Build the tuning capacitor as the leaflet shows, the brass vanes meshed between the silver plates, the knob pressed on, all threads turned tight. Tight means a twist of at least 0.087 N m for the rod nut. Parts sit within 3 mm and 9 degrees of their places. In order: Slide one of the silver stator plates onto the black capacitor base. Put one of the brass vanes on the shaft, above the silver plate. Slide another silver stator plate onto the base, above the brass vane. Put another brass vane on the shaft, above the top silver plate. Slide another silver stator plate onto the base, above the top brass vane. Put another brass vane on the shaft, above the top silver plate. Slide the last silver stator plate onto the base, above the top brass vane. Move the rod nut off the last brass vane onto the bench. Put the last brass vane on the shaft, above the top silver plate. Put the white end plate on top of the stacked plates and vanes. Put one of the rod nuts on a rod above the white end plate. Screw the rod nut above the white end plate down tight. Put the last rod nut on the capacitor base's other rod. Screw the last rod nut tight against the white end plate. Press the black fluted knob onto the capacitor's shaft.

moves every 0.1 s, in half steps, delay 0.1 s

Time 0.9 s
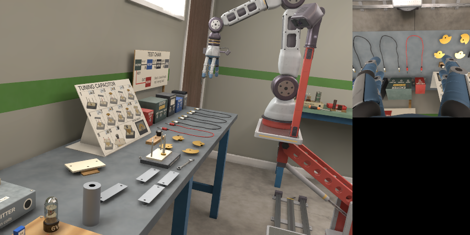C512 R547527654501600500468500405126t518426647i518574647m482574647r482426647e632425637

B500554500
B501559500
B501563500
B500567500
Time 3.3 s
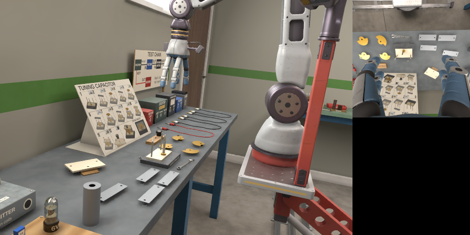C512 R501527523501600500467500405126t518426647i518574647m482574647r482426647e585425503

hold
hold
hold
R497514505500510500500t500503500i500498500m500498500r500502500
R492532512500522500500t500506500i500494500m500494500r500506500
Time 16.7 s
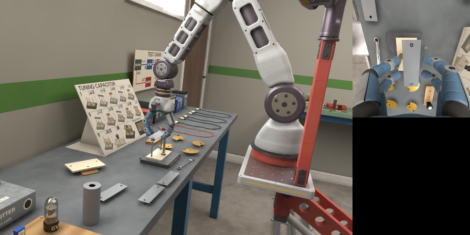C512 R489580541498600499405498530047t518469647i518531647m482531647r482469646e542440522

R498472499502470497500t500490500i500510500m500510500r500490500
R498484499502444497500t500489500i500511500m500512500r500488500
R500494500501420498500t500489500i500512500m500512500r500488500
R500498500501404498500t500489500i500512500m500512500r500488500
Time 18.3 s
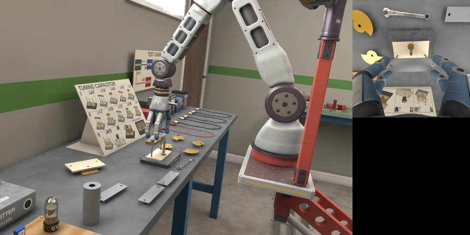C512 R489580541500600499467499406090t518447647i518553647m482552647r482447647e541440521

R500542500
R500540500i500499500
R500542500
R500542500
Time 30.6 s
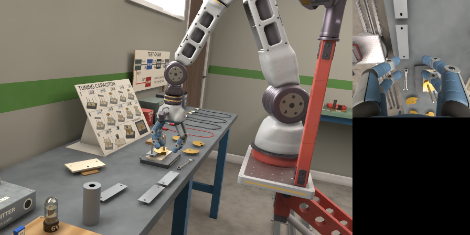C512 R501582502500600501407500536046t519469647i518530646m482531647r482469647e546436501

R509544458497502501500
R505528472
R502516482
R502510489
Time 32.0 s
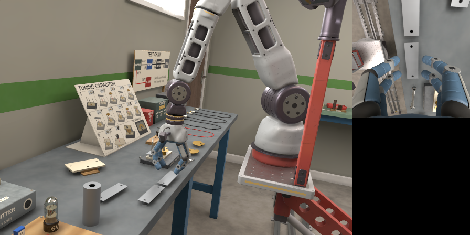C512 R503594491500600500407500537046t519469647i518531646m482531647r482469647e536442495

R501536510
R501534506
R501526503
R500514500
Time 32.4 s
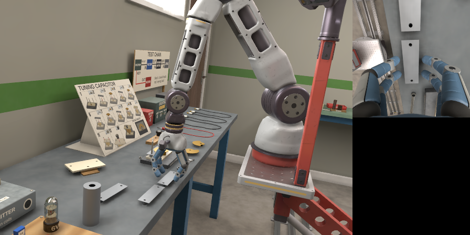C512 R503601493500600500407500536046t519469647i518531646m482531647r482469647e528447495

hold
hold
Rt500502500i500499500m500498500r500502500
Rt500505500i500495500m500495500r500505500
hold
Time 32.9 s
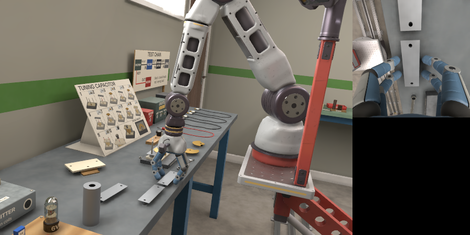C512 R503603493500600500407500536045t519470647i518531646m482530647r482470647e527448495

Rt500505500m500495500r500505500
Rt500505500i500496500m500495500r500505500
Rt500505500i500496500m500495500r500505500
Rt499500500i500499500m500499500r500501500
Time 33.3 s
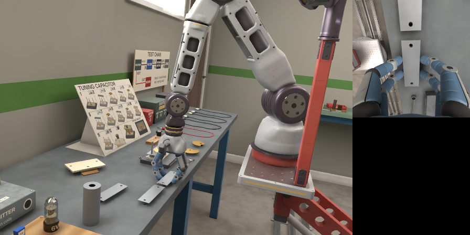C512 R503603493500600500407500536035t519475647i518526646m482526647r482475647e527448495

Rt500502499i500497499m500496499r500504499
hold
hold
R500484500
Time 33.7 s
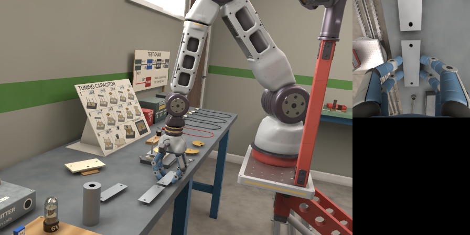C512 R503603493500600500407500536034t519475647i518526646m482525647r482475647e527448495

R501464503
R498438511
R493422524
R488410543500498500500
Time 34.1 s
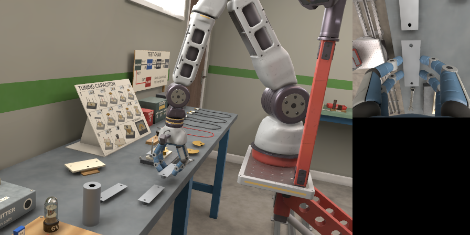C512 R503594494500600500407500536034t519475647i518526646m482525647r482475647e533443496

R484410559
R479422578500496500500
R475442591
R470472602501496498500
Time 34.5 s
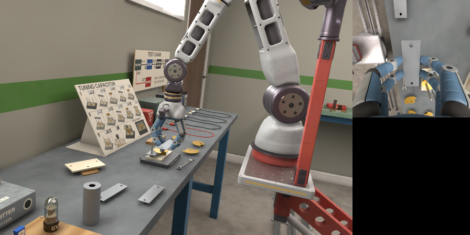C512 R499576508500600499406500534034t519475647i518526646m482525647r482475647e549434503

R468494609
R469506607502496501500
R473506598
R480506573
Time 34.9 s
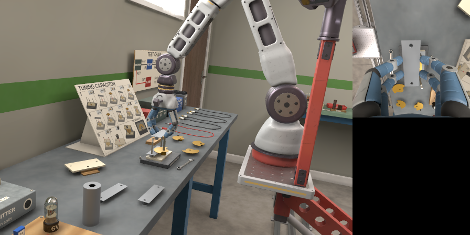C512 R492575530500600499405500532034t519475647i518526646m482525647r482475647e548436513

R485506550
R493502529
R493502517
R497500508
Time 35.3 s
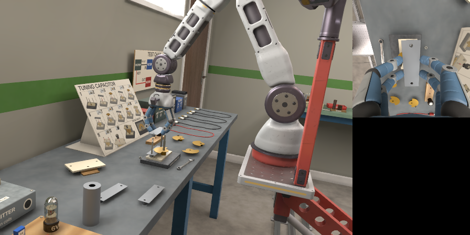C512 R489576540500600500405500532034t519475646i518526646m482525647r482475647e545438519

R498500506
hold
R499500502
hold
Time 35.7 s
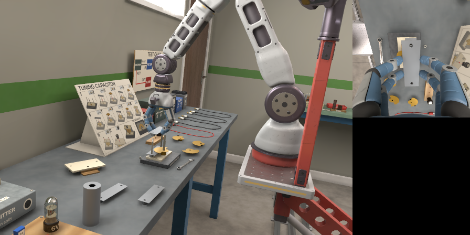C512 R489576541499600500405500532034t519475646i518526646m482525647r482475647e544438520

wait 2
R500506500
R500512500
R500516500
R500516500
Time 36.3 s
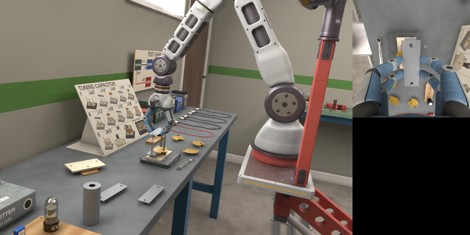C512 R489577541500600500405500532034t519475646i518526646m482525647r482475647e544439520

R500516500
R500512500t500501500i500498500m500497499r500503499
R500508500i500499500m500499500r500501500
Rt500499500i500501500m500501500r500499500
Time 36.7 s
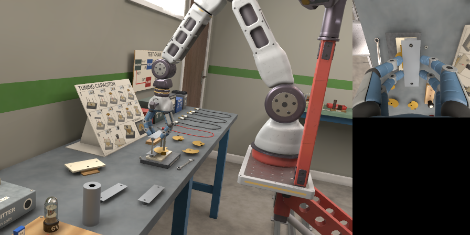C512 R489580541500600500405500532035t519475647i518526646m482525647r482475647e541440521

hold
Rt500499500i500501500m500501500r500499500
Rt500499500i500501500m500501500r500499500
Rt500497500i500503500m500503500r500497500
Rt500495500i500505500m500506500r500494500
Rt500495500i500504500m500505500
hold
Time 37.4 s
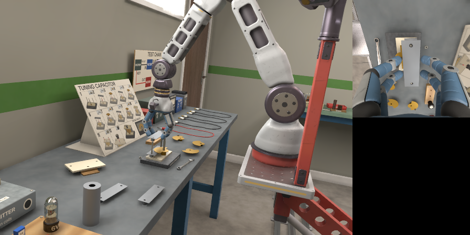C512 R489580541499600500405500532042t519472647i518529646m482529647r482472647e541440521

Rr500499500
Rm500500499
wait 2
R500484500t500497500i500503500m500503500r500497500
R501470498500496500500t500493500i500507500m500507500r500493499
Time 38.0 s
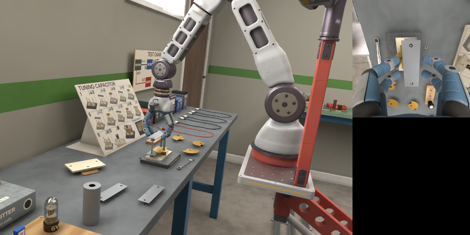C512 R489580541500600500405500532047t519468647i518531646m482532646r482468647e541440521

R501472498501470498500t500490500i500510500m500510500r500490499
R500484500501440498500t500489500i500512500m500512500r500489500
R499492502500416500500t500489500i500512500m500512500r500488500
R499496502500404500500t500489500i500512500m500512500r500488500
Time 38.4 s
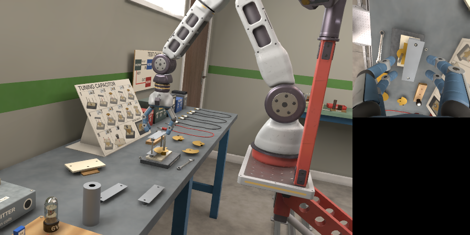C512 R489575541500600500400500503069t519457647i518542647m482542646r482458647e544438520

R498500499500396500500t500491500i500509500m500509500r500491500
R500500500500394500500t500495500
R500498500502396501500
R500498500503402499500
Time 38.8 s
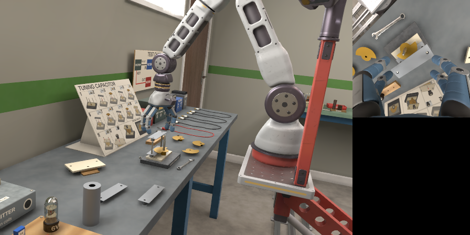C512 R489575541500600499425500434089t519447647i518552647m482552647r482448647e545438520

R500498500501424498500
R500502500500448500500
R500510500500474500500
R500520500
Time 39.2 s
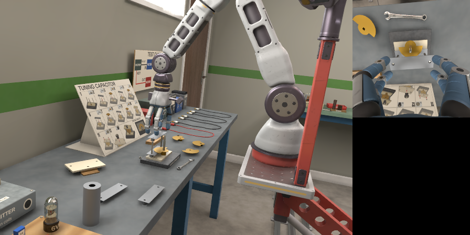C512 R489575541500600500465500406089t519447647i518552647m482553647r482448647e545438520

R499528502
R500530500500500500500
R500530500
R500536500
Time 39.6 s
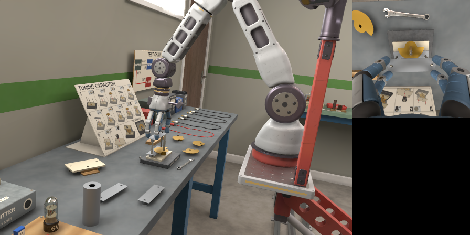C512 R489580541500600499467499406089t519447647i518553646m482553646r482447647e542440521

R500538500
R500536500
R500538500
R500538500
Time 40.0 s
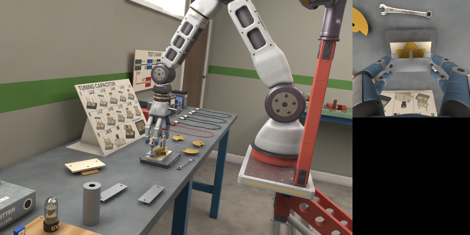C512 R489586541500600499467499406090t519447647i518553646m482553646r482447647e538443523

R501538498i500500501
R501538498
R500534500
R500530500m500501501
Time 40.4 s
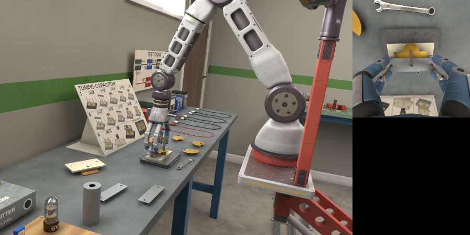C512 R489591541500600498467498406090t519447647i518553646m482553646r482447646e534446524

R500528500
Rr500500501
hold
Ri500500502
R501522498
R501508498t499500500m500500501r500500502
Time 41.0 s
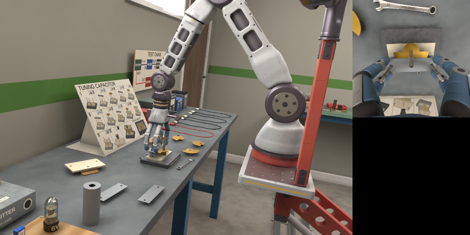C512 R489592541499600499467499406090t519447647i518553646m482553647r482447646e533446525

R501486498
R501446498i500500501m500499500
R502410501i500500499
R507408504t501500500r500500499
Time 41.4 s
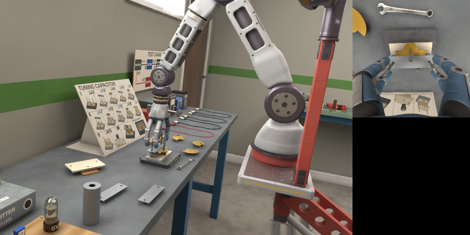C512 R489584541500600500467500406090t518447647i518553648m482553647r482447647e536444523

R515430510500496500500t501501500i500502499
R538462526500486500500t501505500i500499500m500497500r500503500
R564490545500476500500t500508500i500495500m500494500r500506500
R582506560500462500500t500511500i500491500m500490500r500509500
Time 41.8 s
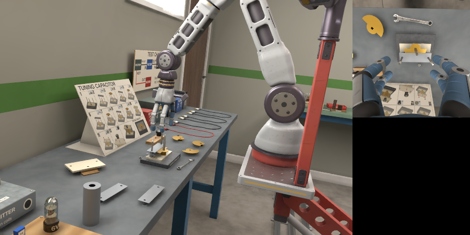C512 R495572545500600500473500404088t519450647i518553647m482551647r482448647e549436520

R593512565501452498500i500489500m500489500r500511500
R593524565501446498500t500506500i500489500m500489500r500512500
R587542561501442498500i500490500m500496500r500505500
R572564551501446498500t500504500i500495500m500495500r500505500
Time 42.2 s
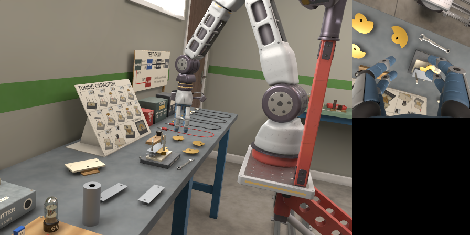C512 R513576558500600499508499400066t519460647i518541647m482539647r482460647e557434526

R555576540503454499500t500504500i500496500r500503500
R537566527503468499500t500508499i500488498m500486498r500514498
R525546517501482498500t500501500i500499500m500499500r500501500
R515528510500492500500i500501500m500501500r500499500
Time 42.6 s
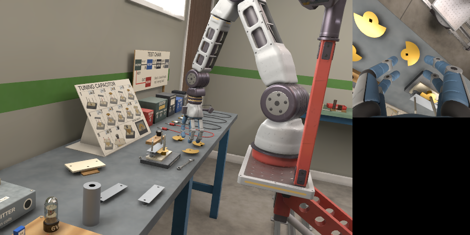C512 R524589566500600500536500407051t519466646i518533646m482532646r482468646e553440538

R508518506500496500500t500498500
R505508503i500502500
R501504503
R502502501
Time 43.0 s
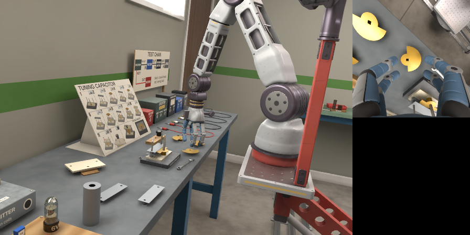C512 R526593567500600500539500408056t519464646i518536647m482535647r482464647e551442542

R500502500500498500500
hold
hold
hold
R500514500
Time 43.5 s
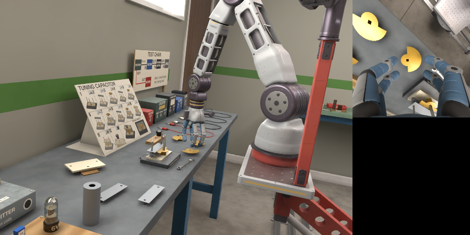C512 R526593567500600500540500408056t519464646i518536647m482535647r482464647e551442542

R499530497500502500500
R499540497
R499538497
R500532500
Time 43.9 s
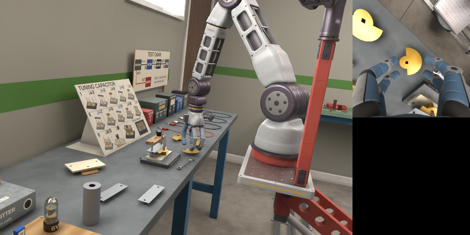C512 R526598567500600499539499408056t519464646i518536647m482535647r482464647e548445545

R500524500
R500514500
hold
hold
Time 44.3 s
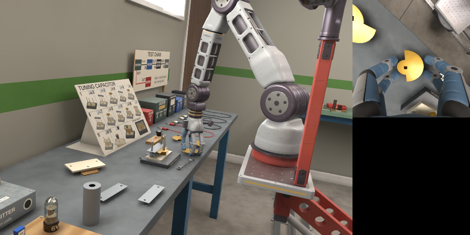C512 R526603567500600499539499408056t519464646i518536647m482535647r482464647e544449549

Rt500502500i500498500m500498500r500502500
Rt500505500i500495500m500495500r500505500
Rt500508500i500491500m500491500r500509500
Rt500510500i500489500m500489500r500511500
Rt500501500i500498500m500497500r500502500
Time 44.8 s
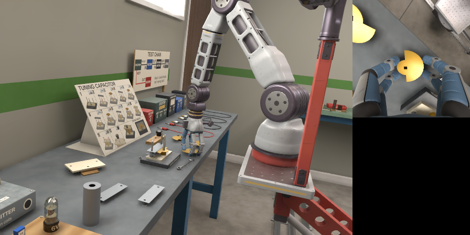C512 R526604566500600500539500408048t519468646i518532647m482532647r482468647e544449549

Rt500501499i500498499m500497499r500502499
hold
hold
Rm500498499
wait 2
